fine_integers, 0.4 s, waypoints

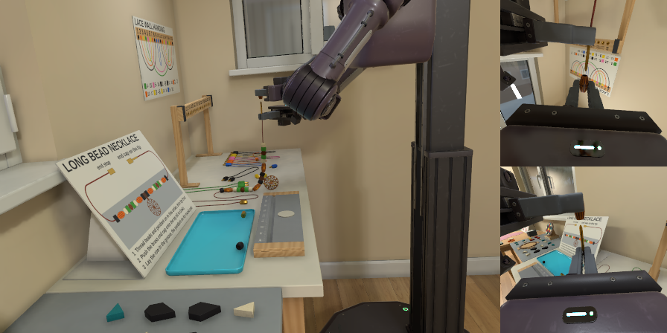R 396 -176 259, 71 70 0, 70 -71 -1, 4. L 396 -171 339, 71 -70 0, 70 71 0, 15. Base. Camera 305 1141 417, 11 -96 -24, -99 -9 -8
39578,-17631,25865,-17708,-7126,-17531,375,39581,-17074,33933,6083,14848,-6108,1459,0,0,0

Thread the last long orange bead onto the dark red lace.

39548,-17658,25877,-17697,-7121,-17538,0,39559,-17072,33917,6105,14858,-6102,837,-13,18,-1
